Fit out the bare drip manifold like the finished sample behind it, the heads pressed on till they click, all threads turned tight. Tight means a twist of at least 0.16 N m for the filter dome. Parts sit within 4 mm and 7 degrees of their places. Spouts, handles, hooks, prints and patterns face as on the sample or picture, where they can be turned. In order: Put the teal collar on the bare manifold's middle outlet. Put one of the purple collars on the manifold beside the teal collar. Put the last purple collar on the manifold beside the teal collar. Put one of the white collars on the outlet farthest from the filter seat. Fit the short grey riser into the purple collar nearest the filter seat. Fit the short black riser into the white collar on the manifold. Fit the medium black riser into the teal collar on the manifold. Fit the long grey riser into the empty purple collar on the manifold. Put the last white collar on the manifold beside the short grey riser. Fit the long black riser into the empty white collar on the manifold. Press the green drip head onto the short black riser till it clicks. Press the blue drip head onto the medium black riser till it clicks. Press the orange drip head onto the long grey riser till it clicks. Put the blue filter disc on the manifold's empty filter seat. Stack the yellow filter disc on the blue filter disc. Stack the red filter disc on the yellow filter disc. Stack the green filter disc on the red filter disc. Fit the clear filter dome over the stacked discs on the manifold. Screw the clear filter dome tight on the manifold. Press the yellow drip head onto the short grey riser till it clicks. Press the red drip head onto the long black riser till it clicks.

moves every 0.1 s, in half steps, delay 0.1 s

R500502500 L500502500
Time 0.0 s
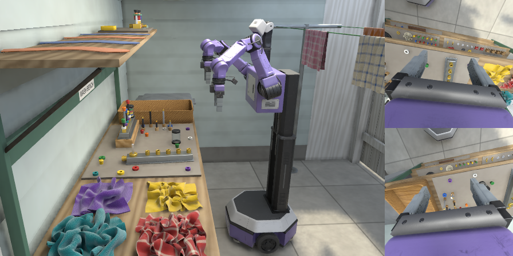C519 R522598760500600500505500400094e551553838 L532614660500600500505500400094e583535722

L500504500
R500504500e497494502 Le497490499
Re493486504 Le492482498
Re490480507 Le489472498
Re490478507 Le488468496
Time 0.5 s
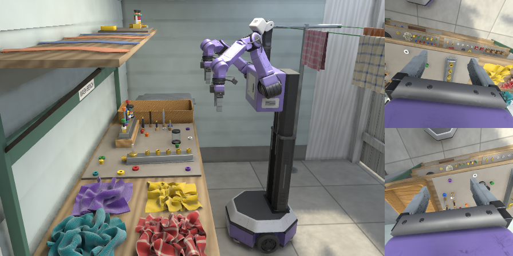C519 R522598760500600500505500400094e550551839 L532614660500600500505500400094e582532721

Re490476507 Le488466496
Re489478505 Le488470496
R500500500e493482504 L500500500e491474497
Re495488503 Le494484499
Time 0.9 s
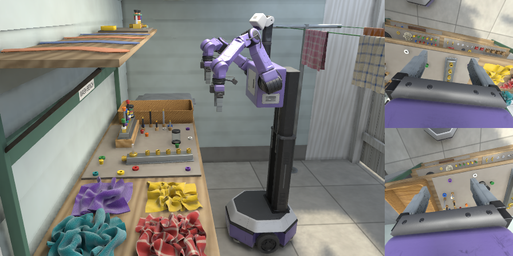C519 R522598760500600500505500400094e548548840 L532614660500600500505500400094e580527720

hold
hold
hold
B500500501
B500500507
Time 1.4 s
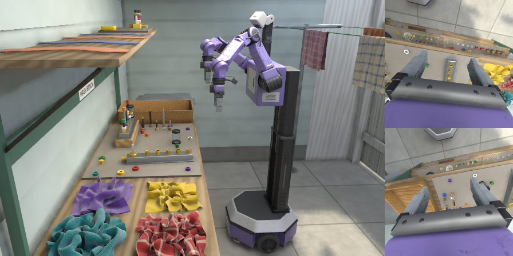C519 R522598760500600500505500400094e548547840 L532614660500600500505500400094e579526720

B500500517
R502502499 L502502499 B500500529
R502502496 B500500538
L504504495 B500500547
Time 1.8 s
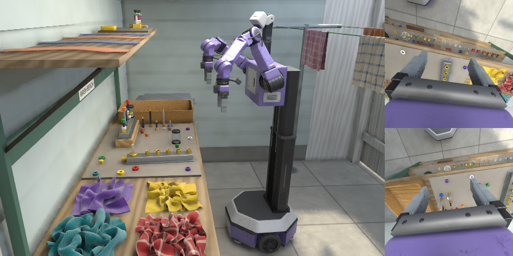C519 R523598752500600500513500401094e543547834 L540614653500600500512500401094e583526717

B500500555
B500500563
R502502499 B500500569
B500500575
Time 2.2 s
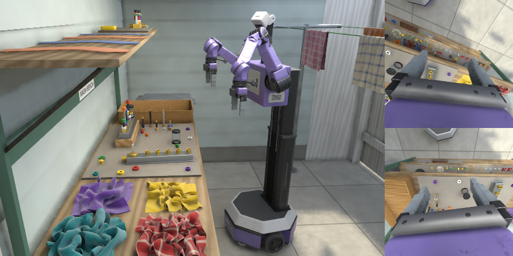C519 R528598734500600500530500405094e533547818 L563614639500600500530500405094e594526710

L502502499 B500500579
B500500581
L503500501 B500500582
B500500583
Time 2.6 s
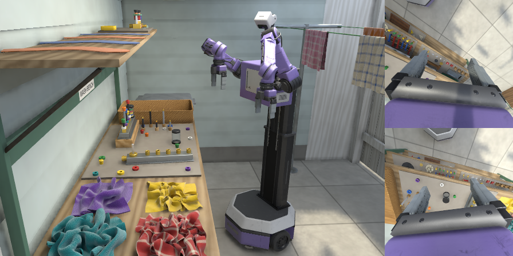C519 R540598712500600500552500414094e525547794 L596614628500600500551500414094e609526704

L501500502 B500500582
B500500580
B500500576
B500500571
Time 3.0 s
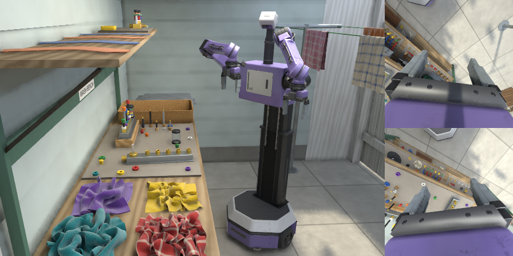C519 R556598693500600500570500429094e523547770 L631614625500600500570500429094e626526702

B500500564
B500500557
B500500549
L497502502 B500500540
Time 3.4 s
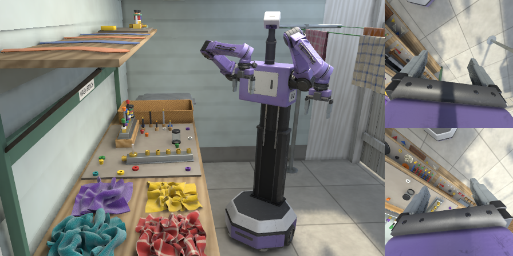C519 R571598682500600500581500442094e524547752 L656614627500600500581500442094e638526702

B500500530
B500500520
R497502502 L497500499 B500500510
L496500501 B503500503
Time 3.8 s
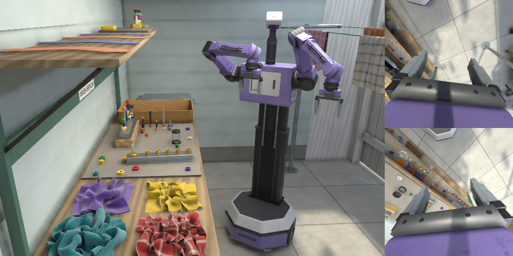C519 R577598678500600500585500447094e526547745 L665614630500600500585500447094e642526703

B511500503
B521500506
R496504493 B532500510
L498508489 B541500513
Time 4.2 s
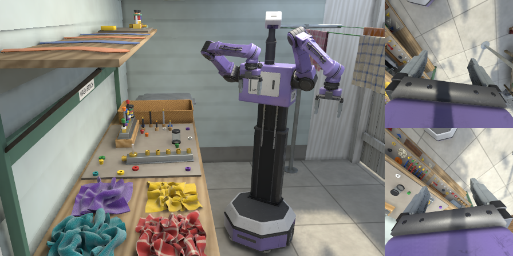C519 R574598672500600500586500449094e522547737 L663613625500600500586500448094e639526697

B549501516
B556501519
B562501519
B567501520
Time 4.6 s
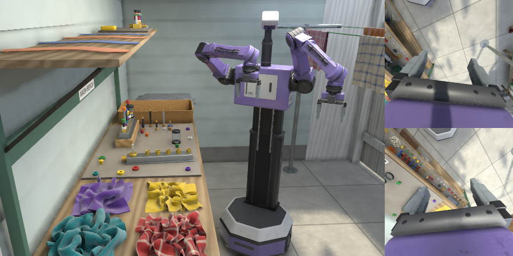C519 R568598649500600500588500453094e512547712 L659614606500600500588500453094e631526678

B569501522
B570502523
B570502522
B568501521
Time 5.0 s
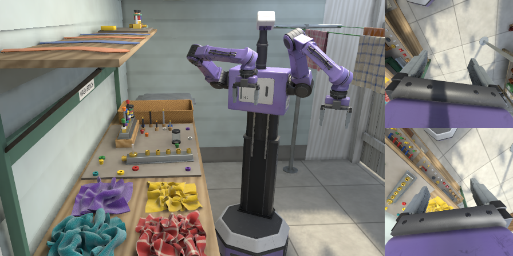C519 R561598619500600500591500459094e502547679 L655614583500600500591500459094e623526653

B565501518
B560501519
L499500503 B553501517
B545501514
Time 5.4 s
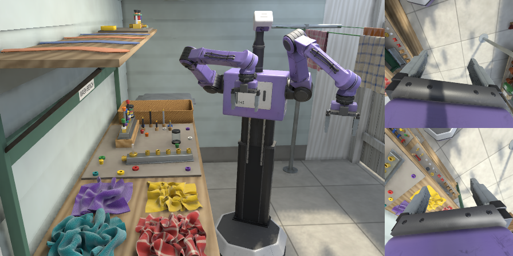C519 R556598593500600500593500464094e494547650 L652614562500600500593500464094e616526630

B537501511
B527501508
B517500504
hold
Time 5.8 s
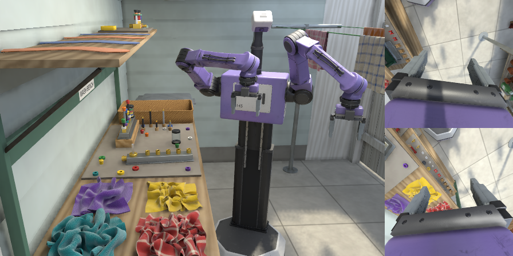C519 R555598581500600501594500467094e491547636 L651614552500600500594500466094e614526620

hold
hold
hold
hold
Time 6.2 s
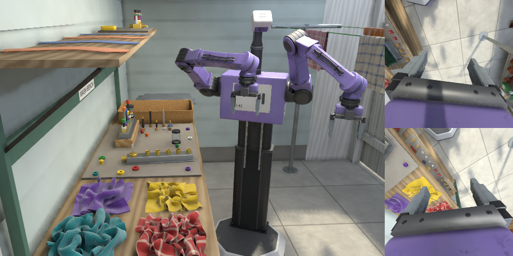C519 R555598582500600500594500467094e491547636 L651614553500600500594500466094e614526619

hold
hold
hold
hold
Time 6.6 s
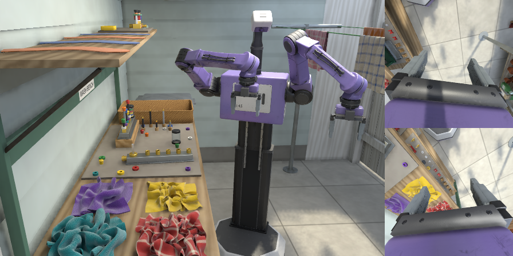C519 R555598581500600500594500467094e491547636 L651614552500600500594500466094e614526619

hold
hold
hold
R484498501498502501500
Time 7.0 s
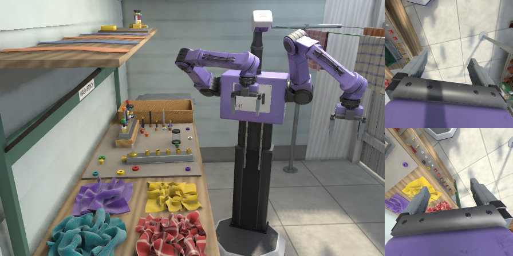C519 R555598581500600500594500467094e491547636 L651614552500600500594500466094e614526619

R464496504498506501500
R432504509497512502500
R405520512494516502500
R383532512492520503500
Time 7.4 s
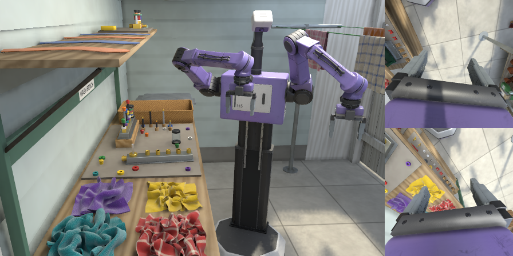C519 R544599582499600498592500461094e483547641 L652614552500600500594500466094e614526619

R377538514493522504500
R376542515493522504500
R377544514493522504500
R379546513494522506500
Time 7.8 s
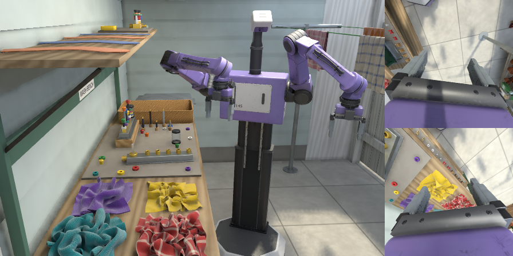C519 R521606585497600493586499448094e469552653 L651614552500600500594500466094e614526619

R379548513494522506460
R378548515493520507460
R377550514493520507463
R378550515494522506500
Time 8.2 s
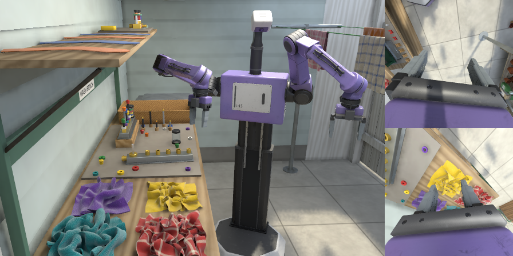C519 R499614587492599489578499437042e459558664 L651614552500600500594500466094e614526619

R380550514494522506500
R380550514496522508500
R379550513494520509500
R377550514494520509500
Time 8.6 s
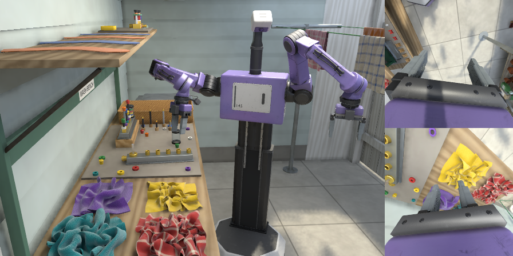C519 R476624589487598487569500427042e453565675 L651614552500600500594500466094e614526619

R377552514496522508500
R379552513496522508500
R379552513496522508500
R379552513496520508500
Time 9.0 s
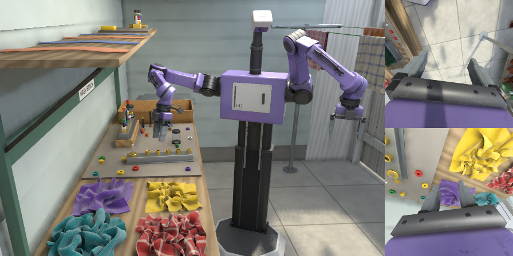C519 R454633592481597486558500419042e450572682 L651614552500600500594500466094e614526619

R378554515496520508500
R378554515497520509500e493532512
R378554515495522511500
R379554513495522511500
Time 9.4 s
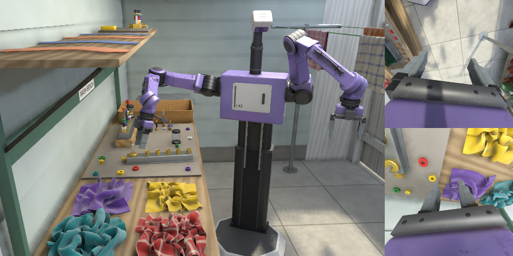C519 R431643594475596487547500412042e449578685 L651614552500600500594500466094e614526619

R379556513496522508500
R380556514497520509500
R380556514497520509500
R382558513497520509500
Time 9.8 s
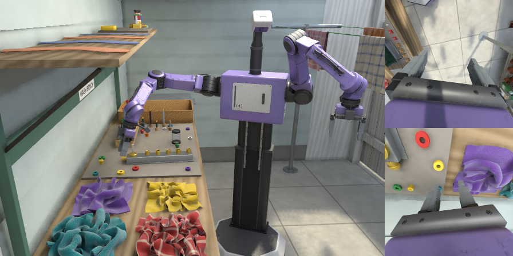C519 R409653597468594489534500406042e449581682 L651614552500600500594500466094e614526619

R383558512497520509500
R388558511497520509500
R397554510498518508500
R421546507497514507500
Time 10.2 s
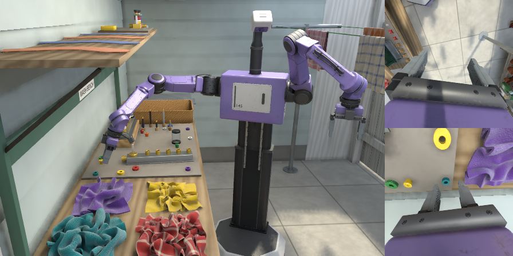C519 R388664600463592492522500402042e450585672 L651614552500600500594500466094e614526619

R449536502499508506500
R476522499
hold
R499502498498500501500
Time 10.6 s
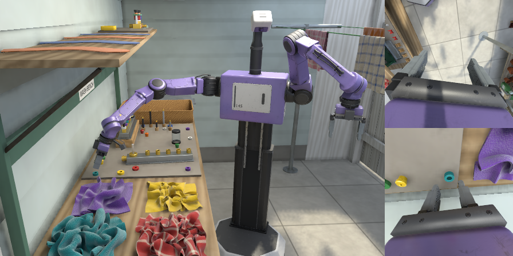C519 R381669601460592493519501402042e451589666 L651614552500600500594500466094e614526619

hold
hold
R501502497
hold
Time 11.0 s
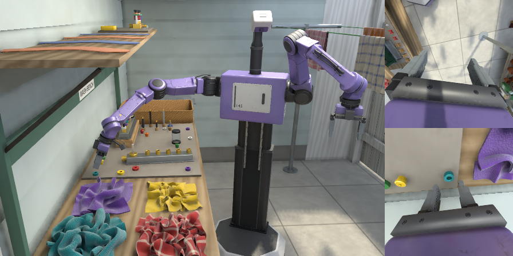C519 R381669600460591493518500402042e451589667 L651614552500600500594500466094e614526619

R499508498
R493518497
R488530496
R484542494
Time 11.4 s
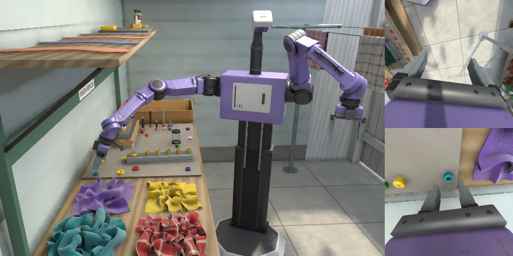C519 R380671600460591493518500402042e452591664 L651614552500600500594500466094e614526619

R484544494
R491540497
R497528499
hold
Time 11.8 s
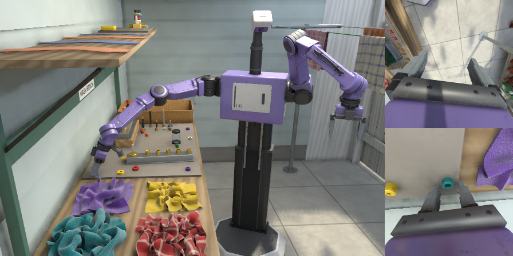C519 R378679599460592493518500402042e454597659 L651614552500600500594500466094e614526619

hold
hold
R499502498500500500460
R499502498500500500460
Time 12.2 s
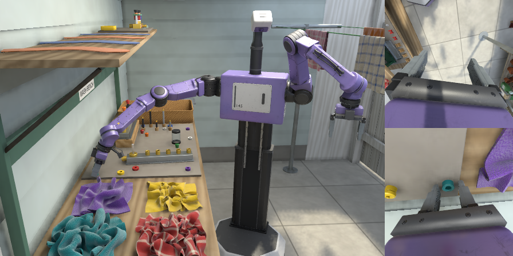C519 R378679599460591493518500402025e454597659 L651614552500600500594500466094e614526619

R500502500500500500474
hold
hold
R500502500
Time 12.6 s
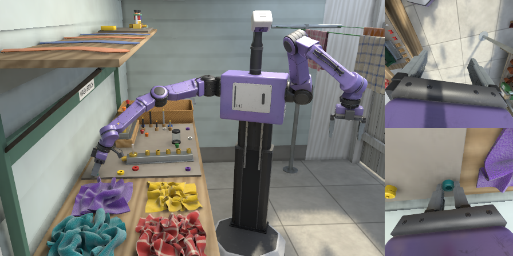C519 R378679599460591493518500402025e454597659 L651614552500600500594500466094e614526619

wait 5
R501504497
hold
hold
R500504500
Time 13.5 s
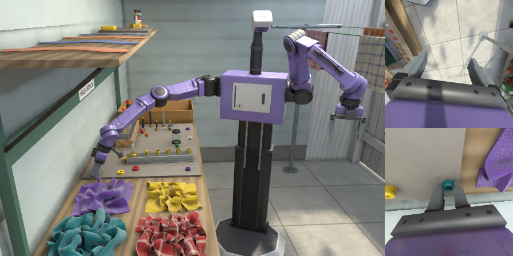C519 R378679599460591493518500402025e454598659 L651614552500600500594500466094e614526619

hold
R500500500
R500486500
R504470499500502500500
R527452511500512500500
R556446528500524500500
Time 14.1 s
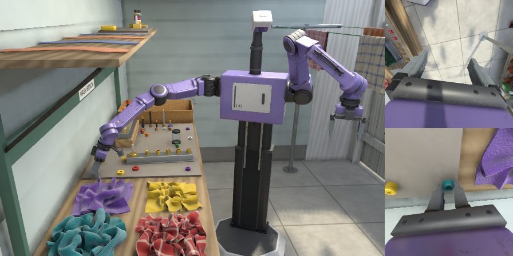C519 R379674599460591494516500401025e452593662 L651614552500600500594500466094e614526619

R585448542500534500500
R600458549500538500500
R604466553502542499500e490472579
R606474552502544499500
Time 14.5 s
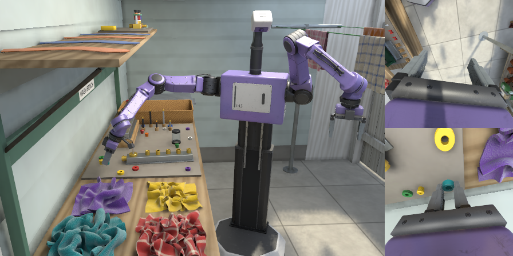C519 R396665608459591502494499400025e449583678 L651614552500600500594500466094e614526619

R606476552502544499500
R606478552502544499500
R606480552501544497500
R607484554502544499500
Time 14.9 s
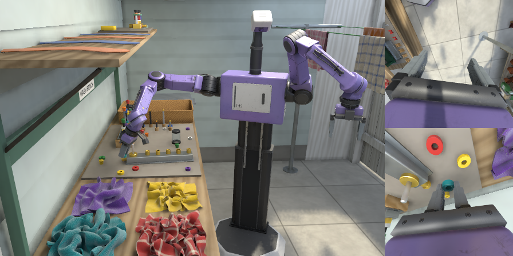C519 R416660617461591513467499406025e448582688 L651614552500600500594500466094e614526619

R609486553502544499500
R609486553502544499500
R608488551502544499500
R608488551502544499500
